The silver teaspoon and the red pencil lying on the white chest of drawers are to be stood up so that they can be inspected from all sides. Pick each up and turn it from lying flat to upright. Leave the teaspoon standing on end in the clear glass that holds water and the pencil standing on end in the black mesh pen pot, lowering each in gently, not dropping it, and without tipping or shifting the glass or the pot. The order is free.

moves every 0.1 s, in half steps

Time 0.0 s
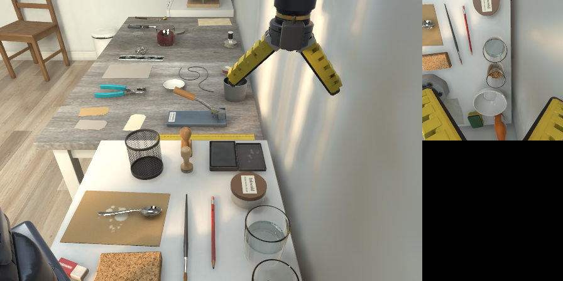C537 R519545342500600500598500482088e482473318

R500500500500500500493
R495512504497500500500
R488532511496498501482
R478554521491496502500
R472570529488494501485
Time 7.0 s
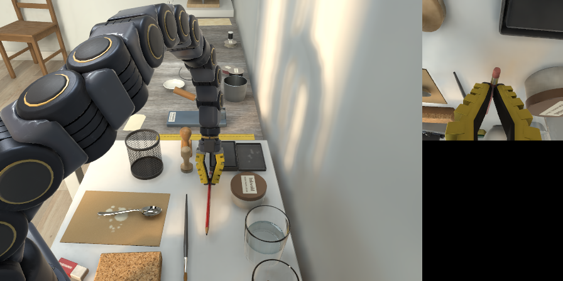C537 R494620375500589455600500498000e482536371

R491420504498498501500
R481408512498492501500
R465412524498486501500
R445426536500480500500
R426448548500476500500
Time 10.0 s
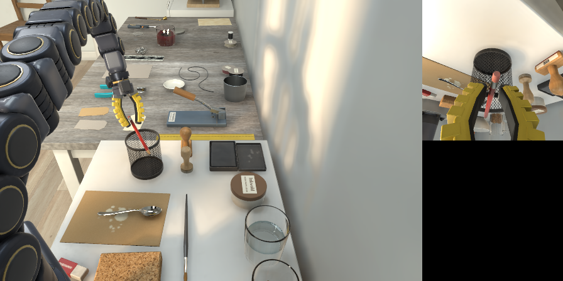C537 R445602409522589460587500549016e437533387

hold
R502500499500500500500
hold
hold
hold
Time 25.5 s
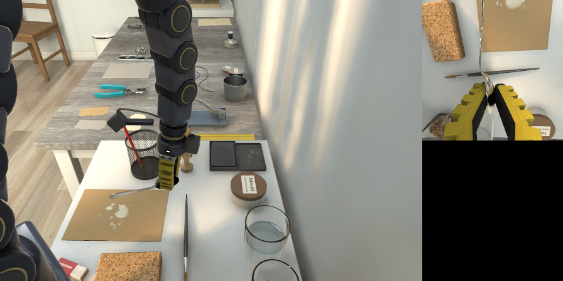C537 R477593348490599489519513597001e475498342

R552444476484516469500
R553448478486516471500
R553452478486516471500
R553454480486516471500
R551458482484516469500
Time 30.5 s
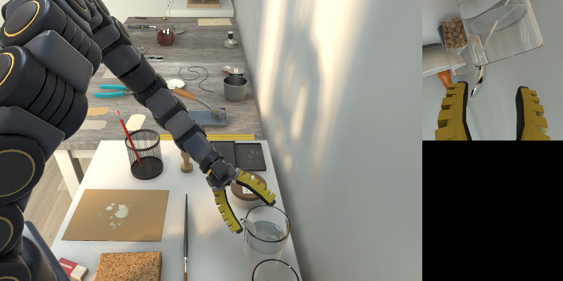C537 R512597332561538431578461549052e456536365

R486480515
R478468524
R471460532
R470458533
R471458532
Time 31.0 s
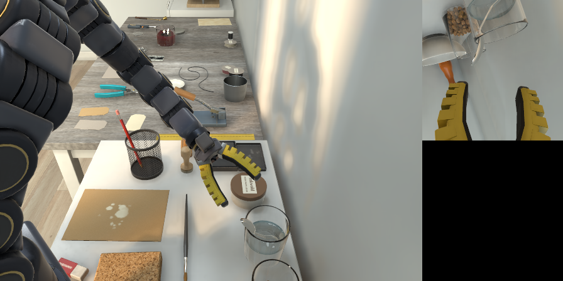C537 R506589339562538431578461549052e449529366

R473464528
R478470527
R484478519
hold
hold
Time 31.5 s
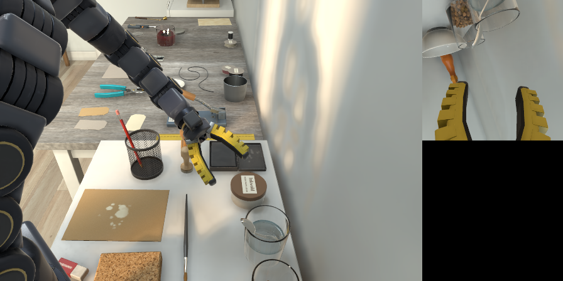C537 R501582345562538431578461549052e445523366

hold
hold
hold
hold
hold
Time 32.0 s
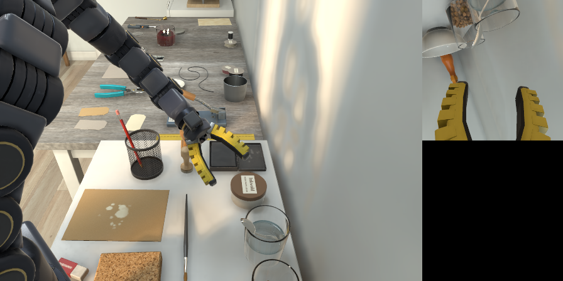C537 R501582345562537431578461549052e445523366

hold
hold
hold
hold
hold
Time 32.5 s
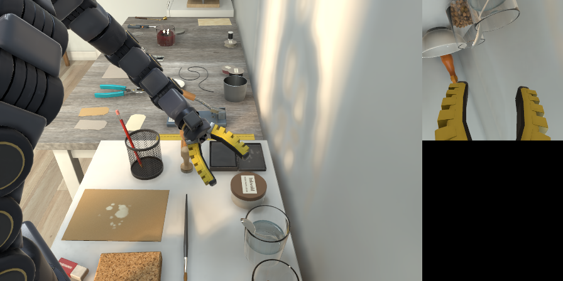C537 R501582345562537431578461549052e445524366

hold
hold
hold
hold
hold
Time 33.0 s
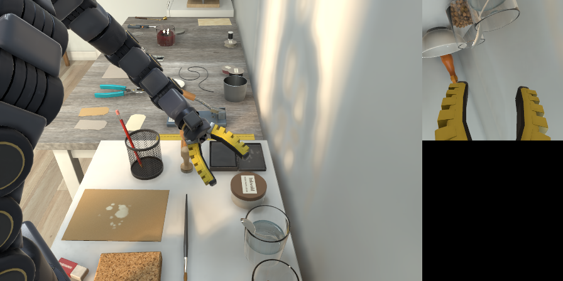C537 R501582345562537431578461549052e445523366

done
